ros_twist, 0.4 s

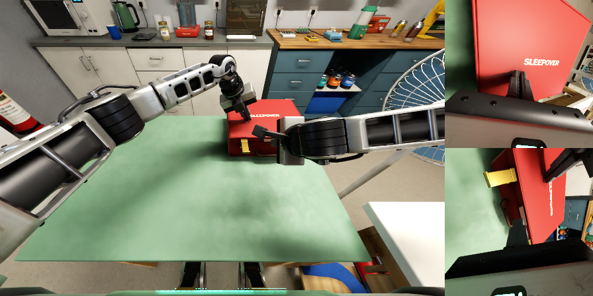R 428 -162 135, 67 0 -75, 75 0 67, 0. L 572 -95 122, 13 -45 -88, -6 -89 45, 3. Base. Head 0 49. Camera 117 0 462, 66 0 -75, 0 -100 0

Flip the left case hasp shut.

right_twist: {linear: {x: 0.002, y: 0.127, z: 0.008}, angular: {x: 0.00, y: -0.03, z: 0.00}}
right_gripper: {position: 0.002}
left_twist: {linear: {x: 0.000, y: 0.000, z: 0.000}, angular: {x: 0.00, y: 0.00, z: 0.00}}
left_gripper: {position: 0.007}
cmd_vel: {linear: {x: 0.000, y: 0.000}, angular: {z: 0.000}}
head: {pan: 0.00, tilt: 0.00}
